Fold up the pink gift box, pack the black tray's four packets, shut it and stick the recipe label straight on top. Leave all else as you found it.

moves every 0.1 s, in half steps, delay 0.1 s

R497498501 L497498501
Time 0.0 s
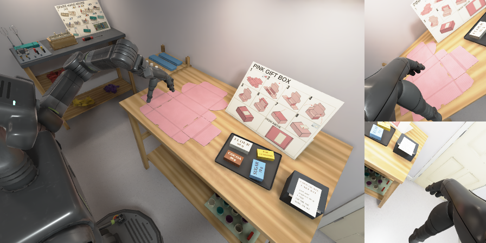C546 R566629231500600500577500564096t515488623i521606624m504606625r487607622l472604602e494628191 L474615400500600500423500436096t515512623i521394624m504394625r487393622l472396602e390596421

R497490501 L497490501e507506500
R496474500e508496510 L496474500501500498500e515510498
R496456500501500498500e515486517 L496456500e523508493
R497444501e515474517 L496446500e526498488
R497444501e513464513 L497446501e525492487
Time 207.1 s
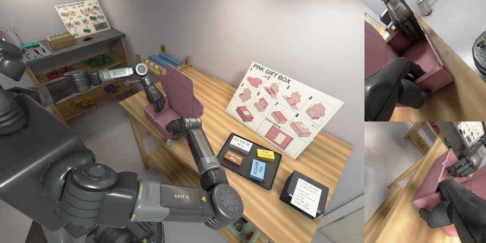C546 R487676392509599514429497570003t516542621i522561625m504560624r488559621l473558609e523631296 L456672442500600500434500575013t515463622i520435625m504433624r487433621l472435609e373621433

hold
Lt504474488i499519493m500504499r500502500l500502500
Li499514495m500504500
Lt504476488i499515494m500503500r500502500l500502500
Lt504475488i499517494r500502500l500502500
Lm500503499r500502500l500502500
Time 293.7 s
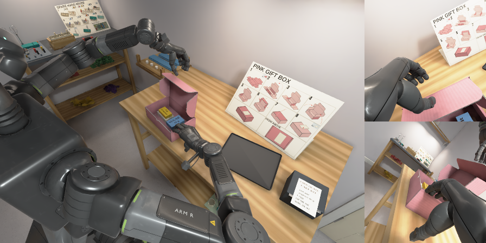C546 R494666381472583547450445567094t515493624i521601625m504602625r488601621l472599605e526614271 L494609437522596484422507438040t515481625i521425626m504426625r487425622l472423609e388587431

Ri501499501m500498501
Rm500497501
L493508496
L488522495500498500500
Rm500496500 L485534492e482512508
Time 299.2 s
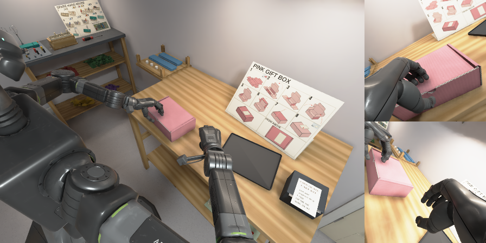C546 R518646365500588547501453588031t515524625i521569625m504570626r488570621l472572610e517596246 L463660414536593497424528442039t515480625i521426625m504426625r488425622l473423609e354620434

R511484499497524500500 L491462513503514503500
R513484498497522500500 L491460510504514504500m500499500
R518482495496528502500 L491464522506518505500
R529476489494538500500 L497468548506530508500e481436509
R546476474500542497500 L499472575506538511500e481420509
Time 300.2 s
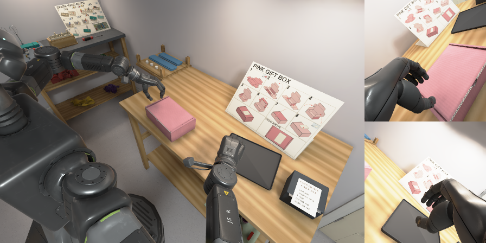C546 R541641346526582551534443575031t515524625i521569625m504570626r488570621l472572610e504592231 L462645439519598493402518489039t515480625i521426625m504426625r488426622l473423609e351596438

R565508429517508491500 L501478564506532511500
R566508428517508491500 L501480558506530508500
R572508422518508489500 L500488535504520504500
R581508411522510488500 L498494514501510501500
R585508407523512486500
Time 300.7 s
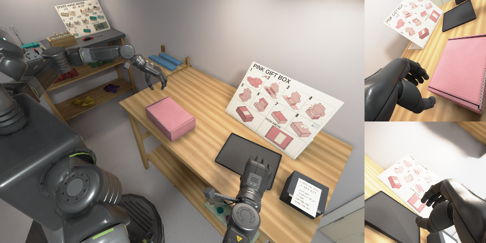C546 R560643327536571560533430563031t515524625i521569625m504570626r488570621l472572610e489615222 L462641450512599493401512510039t515480625i521426625m504426625r488426622l473423609e358597438

R585508407523512486500
R586508408522512488500
R588510407522512488500
R588508407523512486500e505572545
R581508414522510488500e518558549
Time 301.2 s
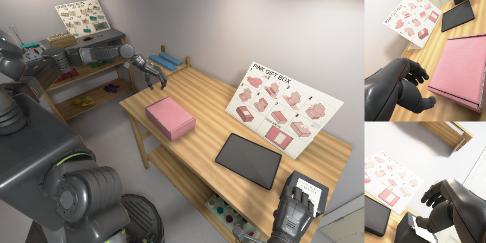C546 R583645304550553569530415544031t515524625i521569625m504570626r488570621l472572610e483637229 L462641450512599494401512510039t515480625i521426625m504426625r488426622l473423609e358597438

R551506444515508492500
R520500478506504497500
L499500501
hold
hold
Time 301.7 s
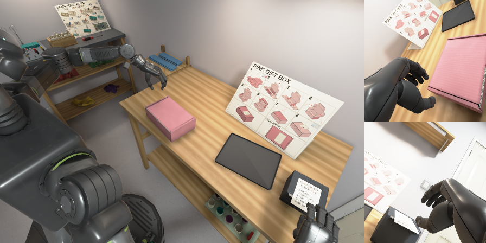C546 R590646297553547571528412537031t515524625i521569625m504570626r488570621l472572610e485641233 L462641450512599494401512510039t515480625i521426625m504426625r488426622l473423609e358597438

hold
R500498500
hold
R500496503
hold
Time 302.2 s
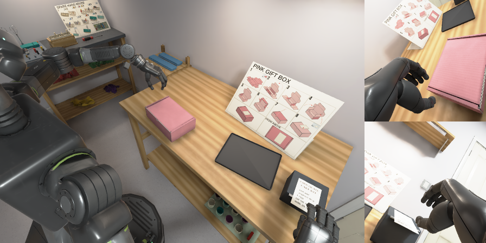C546 R590646297553547570528412537031t515524625i521569625m504570626r488570621l472572610e485641233 L462641450512599494401512510039t515480625i521426625m504426625r488426622l473423609e358597438

hold
hold
R507542507
R518580516
R527584530
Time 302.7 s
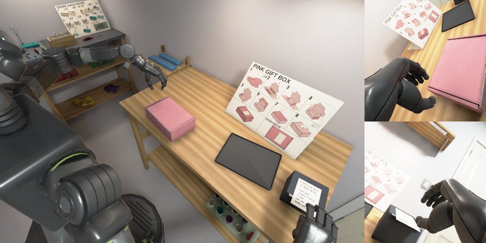C546 R592656299553547571528412537031t515524625i521569625m504570626r488570621l472572610e487644237 L462641450512599494401512510039t515480625i521426625m504426625r488426622l473423609e358597438

R532552540
R530522541
R524506536
R512498522
R503496508
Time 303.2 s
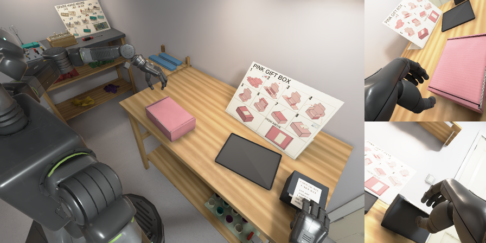C546 R598661307553547571528412537031t515524625i521569625m504570626r488570621l472572610e495647246 L462641450512599494401512510039t515480625i521426625m504426625r488426622l473423609e358597438

hold
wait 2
Rt500504500i500498500m500496500r500498500l500497500
Rt500506500i500495500m500494500r500495500l500495500
Rt500506500m500494500l500495500
Rt500505500i500495500m500494500r500495500l500494500 L497498500
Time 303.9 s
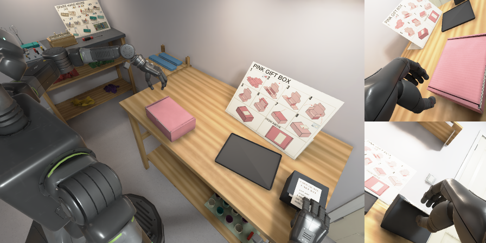C546 R599661307553547570528412537022t515528625i521566625m504565626r488567621l472568610e495647246 L462641450512599494401512510039t515480625i521426625m504426625r488426622l473423609e358597438

Rt500505500i500495500m500494500r500495500l500494500
Rt500505500i500495500m500494500r500495500l500494500
Rt500505500i500495500m500494500r500495500l500494500
Rt500505500i500495500m500494500r500495500l500494500
Rt500506500i500495500m500494500r500495500l500494500
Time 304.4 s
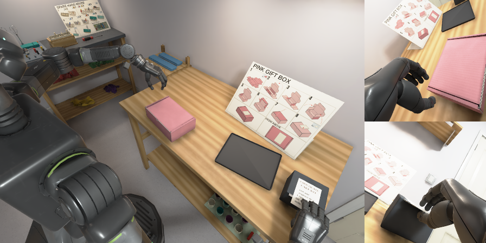C546 R599661307553547570528412537006t515536625i521558625m504556626r488559622l472559610e495647246 L462641450512599494401512510039t515480625i521426625m504426625r488426622l473423609e358597438

Rt500506500i500495500m500498500r500495500l500495500
Rt500501500i500494500m500499499r500495500
Rt501507497i500497498m501495497r500493500l500495500
Rt501514495i499495497m501493497
Rt502519493i499493496m501492497r500497499
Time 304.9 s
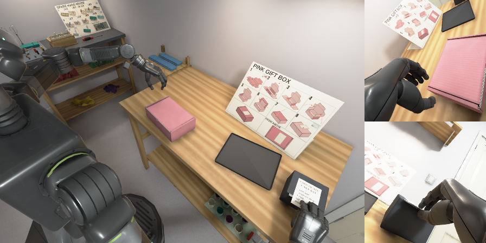C546 R599660307554547570528411537000t515539625i521553626m504554626r487551622l472551610e495647246 L462641450512599494401512510039t515480625i521426625m504426625r488426622l473423609e358597438

Rr501496498
Ri500493497r501495498
Rt502516494m500492496r501495498
hold
hold
R491492492e490502493 Lt500495500i500505500m500505500r500506500l500505500
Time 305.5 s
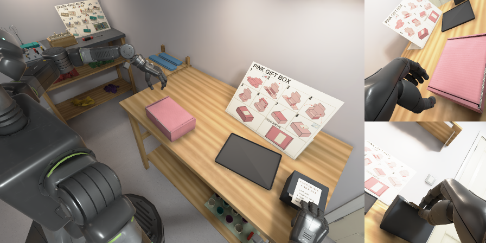C546 R599660307554546570528411537000t515541624i521553625m504553626r487551622l472549610e495647246 L462641450512599494401512510039t515480625i521426625m504426625r488426622l473423609e358597438

R484482482
R475464469 Lt500495500i500505500m500505500r500506500l500505500
R469446463 Lt500495500i500505500m500505500r500506500l500505500
R470432467t501514494i499491497m501495498r500499499 Lt500496500i500505500m500505500r500506500l500505500
R478426474 Lt500495500i500505500m500505500r500506499l500505500
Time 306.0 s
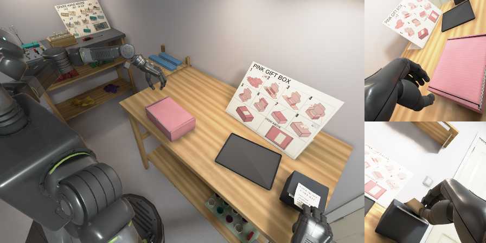C546 R593651300554547570529412537000t516543624i521554625m504552626r488547620l472549610e489644238 L462641450512599494401512510023t515473625i521434625m504434625r488436622l473431609e358597438

R483416480 Lt500495500i500505500m500505500r500506499l500505500
R487414485 Lt499495500i500505500m500505500r500506500l500505500
R490438493 Lt499495500i500505500m500505500l500505500
R496472499 Lt500495500i500505500m500505500r500505500l500505500
Lt500495500i500505500m500505500r500505500l500505500
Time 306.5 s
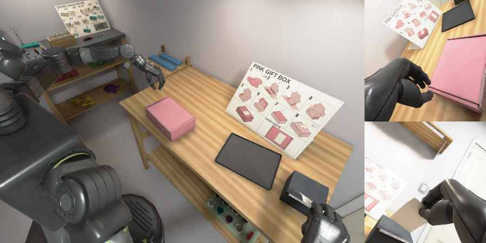C546 R591636297553547570529412537000t516542624i521553625m504552626r488548620l472549610e487635230 L462641450512599494401512510008t515465625i521442625m504442625r488444622l473439609e358597438

Lt500495500i500505500m500505500r500505500l500505500
Lt500495500i500506500m500505500l500505500
R497498500 Lt500495500m500504500l500505500
Re502484491 Lt501491497i500505498m500503499
Re505466483 Lt502479491i499512495m501506497
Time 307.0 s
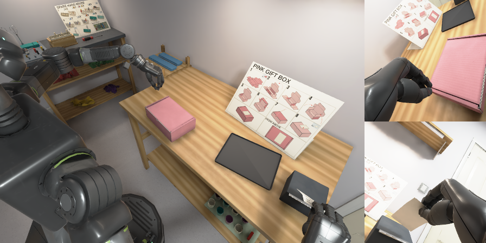C546 R591636297553547570528412537000t516542624i521553625m504552626r488548620l472549610e487634230 L462641450512599494401512510000t515458625i521448626m504449625r488449622l472447609e358597438

Re509456481 Lt503476489i499513494m501506497
Re508456483 Lt502487495i499509497m500503499
Re508458485 Lt501498499i499504499m500501500
Re509456487 Lt500500499i499503499m500501500
Re512454490
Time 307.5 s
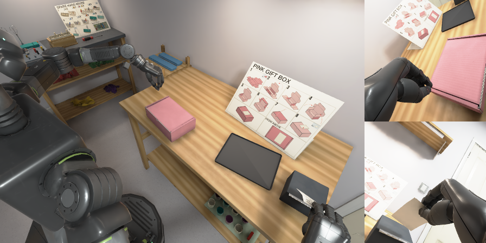C546 R591636297553547570528412537000t516542624i521553625m504552626r488548620l472549610e490624226 L462641450512599494401512510000t515457624i522448626m504450625r488449622l473447609e358597438

Re511454491 Lt500498499
Re515456495
Re514456497
Re517454499
Re514452499
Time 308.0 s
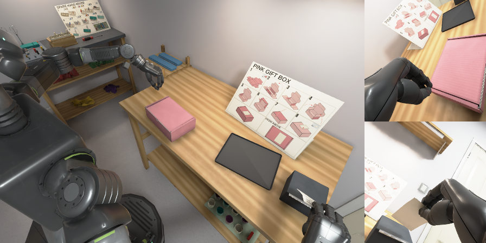C546 R591636297553547571528412537000t516542624i521553625m504552626r488548620l472549610e493612224 L462641450512599494401512510000t515458623i522449626m504450625r488449622l473447609e358597438

Re519452503
Re517454505
Re520452508 Le503496500
R499498499e520454513
Rt500513495e522454515
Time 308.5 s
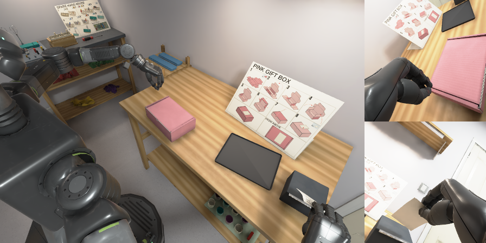C546 R591636296553547570528412537000t516542624i521553625m504552626r488548620l472549610e498600226 L462641450512599494401512510000t515458623i522449626m504450625r488449622l473447609e358597438

Re519458515
Re522464517
Re519466518 Lt501496499
Re518464519
Re518468519
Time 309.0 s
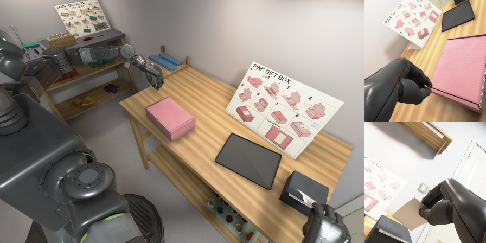C546 R591636296553547570528412537000t516542624i521553625m504552626r488548620l472549610e502591230 L462641450512599494401512510000t515458623i522448626m504450625r488449622l473447609e358597438

Re519472520 Lt500497499
R499496501e516472520
Re514478518
hold
hold
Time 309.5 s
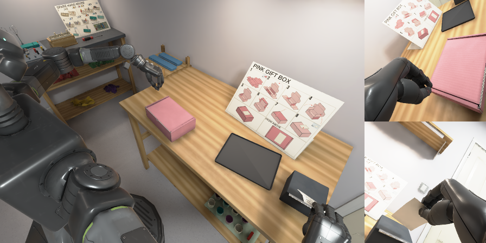C546 R591636297553547570529412537000t516542624i521553625m504552626r488548620l472549610e506585234 L462641450512599494401512510000t515458624i522448626m504450625r488449622l473447609e358597438

hold
R466498534499502499500
R434496567499504499500
R413494589500506500500
R413494586500506500500
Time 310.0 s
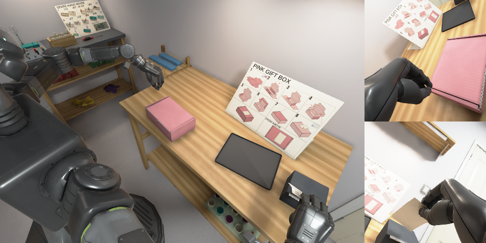C546 R581635307555547569529412537000t516542624i521553625m504552626r488548620l472549610e503583232 L462641450512599494401512510000t515458624i522448626m504450625r488449622l473447609e358597438

R415498587500504500500
R418498587500504500500
R421498590500504500500
R421496593500504500500
R424496595500504500500
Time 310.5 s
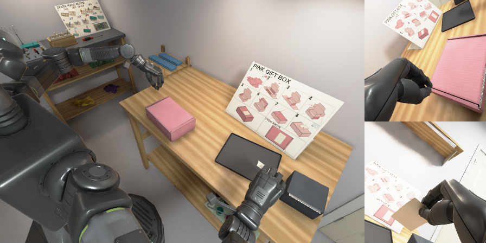C546 R561635329558547566531412535000t516542624i521553625m504552626r488548620l472549610e505585232 L462641450512599494401512510000t515458624i522448626m504450625r488449622l473447609e358597438

R426496595500504500500
R429496598499504499500
R429496598499504499500
R429496598500504500500
R428496594501504499500
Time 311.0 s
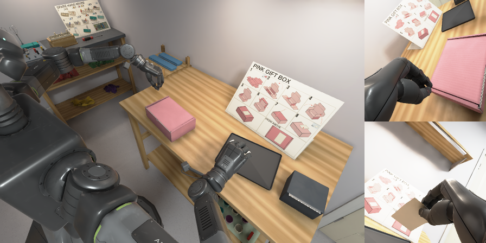C546 R542635355561547564533412534000t516542624i521553625m504552626r488548620l472549610e516597245 L462641450512599494401512510000t515458624i522448626m504450625r488449622l473447609e358597438

R422496591500504497500
R416498586499504499500e543568607
R410496583500504500500e537568620
R410494580500504500500e524568631
R410496580500506500500e513572640
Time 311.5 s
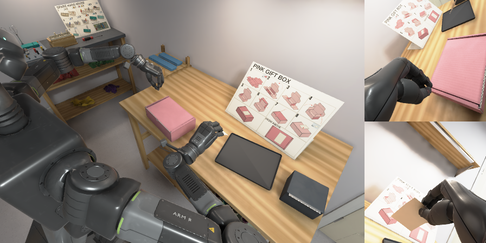C546 R523635375563547562534412533000t516542624i521553625m504552626r488548620l472549610e526615272 L462641450512599494401512510000t515458624i522448626m504450625r488449622l473447609e358597438

R412498582e499568643
R410498580500504500500e484564645
R409496579501504499500e467568637
R407494578501506499500e445584626
R409496576e424596610
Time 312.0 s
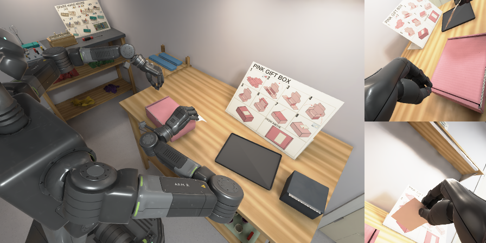C546 R501634395566547559535412531000t516542624i521553625m504552626r488548620l472549610e521633306 L462641450512599493401512510000t515458624i522448626m504450625r488449622l473447609e358597438

R409496576500504500500e407598596
R409498576500504500500e393592587
R409496576500504500500e380582580
R414496570501504499500e389560572
R444496544
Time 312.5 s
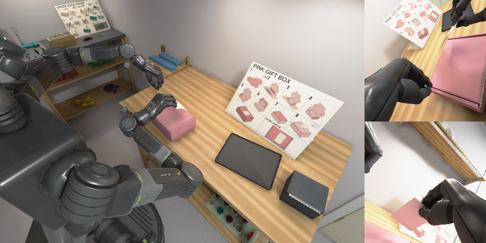C546 R479634414569547555536412530000t516542624i521553625m504552626r488548620l472549610e494654328 L462641450512599493401512510000t515458624i522448626m504450625r488449622l473447609e358597438

hold
hold
R504498496
hold
Rt499512495i500491495
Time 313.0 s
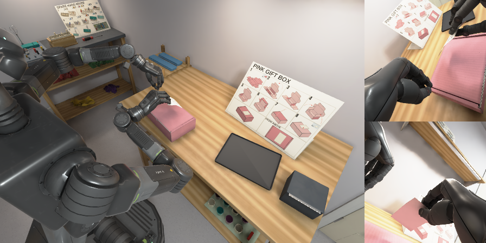C546 R477634416569546556536411530000t516542624i521553625m504552626r488548620l472549610e491655331 L462641450512599493401512510000t515458624i522448626m504450625r488449622l473447609e358597438

hold
hold
R501500496i499492497m500495497
hold
hold
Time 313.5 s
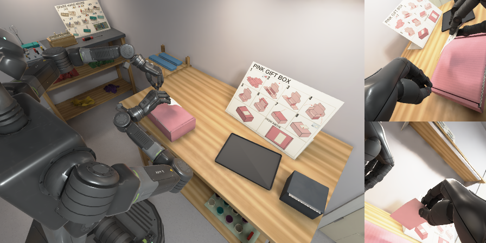C546 R476634416569546556536411530000t515542624i522553624m504552626r488548620l472549610e491655331 L462641450512599493401512510000t515458624i522448626m504450625r488449622l473447609e358597438

hold
R501518499500506500500
R504536501500512500500
R504544501500512500500
R501538499500508500500
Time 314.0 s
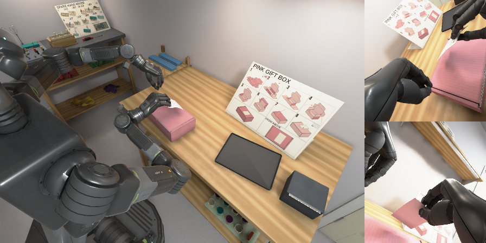C546 R477640417572547552537411528000t515542624i521553625m504552626r488548620l472549610e488657330 L462641450512599493401512510000t515458624i522448626m504450625r488449622l473447609e358597438

R495532493
R491532489
R488532486
R488532486 L505500494
R488534486e492508490 L530508479
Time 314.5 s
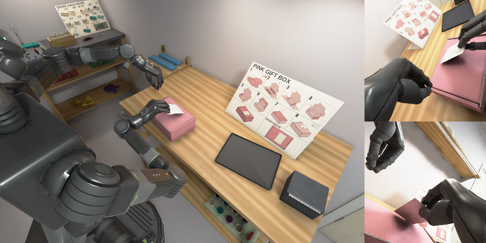C546 R475649415573547551538411527000t515542624i521553625m504552626r488548620l472549610e486660328 L462641450512599493401513510000t515458624i522448626m504450625r488449622l473447609e358597438

R488534486 L561518460
R491532489 L580522448e568500494
R494528492e484518485 L577522451i499502499e569500493
R495516493 L549512467
L519504485
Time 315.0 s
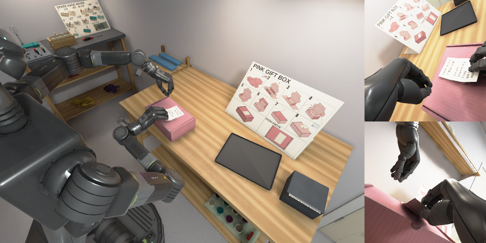C546 R473656413573547551538412527000t515542624i521553625m504552625r488548620l472549610e483663325 L478646440511599493401512510000t515458623i521448626m504450625r488449622l473447609e372598436

hold
hold
R500498500t501512496
hold
R501496499501496501500
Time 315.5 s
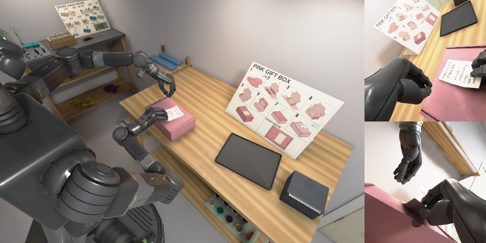C546 R473656413573547550538412527000t515542624i521553625m504552625r488548620l472549610e483663325 L478646440512599493401512510000t515458623i521448626m504450625r488449622l473447609e372598436

R504496498501492501500
R504496498500490500500
hold
hold
R501498496500494500500
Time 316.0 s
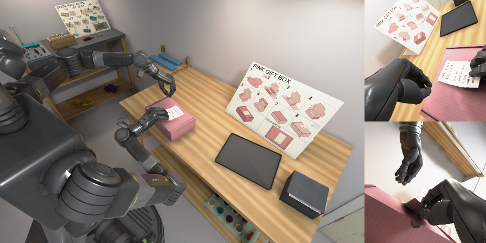C546 R473656413570547554537412529000t516542624i521553625m504552625r488548620l472549610e485663323 L478646440512599493401512510000t515458623i521448626m504450625r488449622l473447609e372598436

R503498494500490500500
R504498490500488500500
R502498491501488501500
R503498494
hold
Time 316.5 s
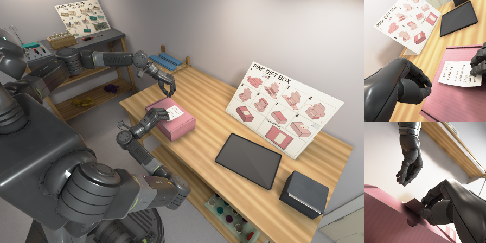C546 R474656412565547560534412532000t516542624i521553625m504552625r488548620l472549610e490662319 L478646440512599493401512510000t515458623i521448626m504450625r488449622l473447609e372598436

hold
hold
R499498499500504500500 L531508469
R499500499500508500500 L562522441
L577542424e573510480
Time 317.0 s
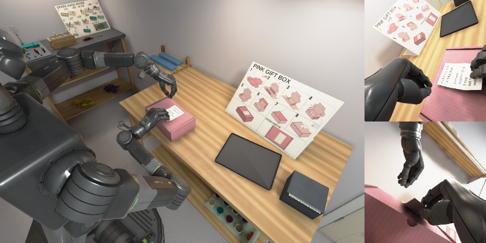C546 R473656412566547559535412531000t516542624i521553625m504552625r488548620l472549610e489662320 L484649435512599493401512510000t515458623i521448626m504450625r488449622l473447609e378598435

L568552435
L541550459
L513542480
L490522491
L477512484t501492497i500505498m500501499
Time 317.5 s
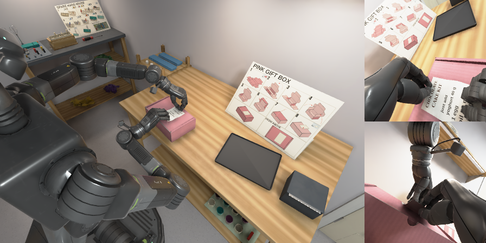C546 R474656412567547558535412531000t515542624i521553624m504552626r488548620l472549610e488662320 L493658426512599494401513510000t514456623i521447626m504450625r488449622l473447609e386602432

L471512479t503481491i499512495m500505497
L469512474t504470484i498519491m501510495r500504500l500504500
L477512481t505471484
Lt506475486i498519491r500499500l500499500
Rt500513495m500495498r501497499l502499499
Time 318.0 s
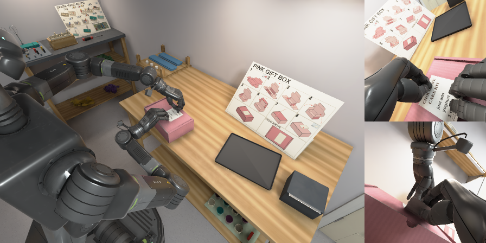C546 R473656412566547558536412531000t516541624i521553625m504552626r487551621l471550610e488663320 L489658424514599495402514510000t512449620i520449625m503445626r488451622l473449609e382601434

Li499519491
hold
R503498500501504499500 L494504492497502506500
R496498499m501496498r501496498 L500490494497506506500t506483491i499514494m502512495e507494498
R490498499501506499500 L494484489497508503500t504492496i500509497m501510496e500490500
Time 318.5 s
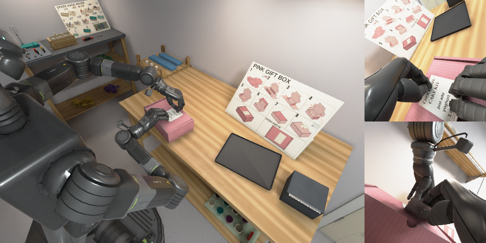C546 R472656412567547557536412531000t515542624i521553625m504552626r488550621l472550609e487663320 L489657424512599494401512512000t512449621i521449625m504446627r488449622l472447610e383600434

R487498496500506500500 L475484477t503499499i501505499m501507497
R487496496 L465498473t502506501i500501500m501504498
L471520479i500501500m501505498
R501500499501502499500 L485526487
Ri499490496m500495498r499501500l499500500 L494520492
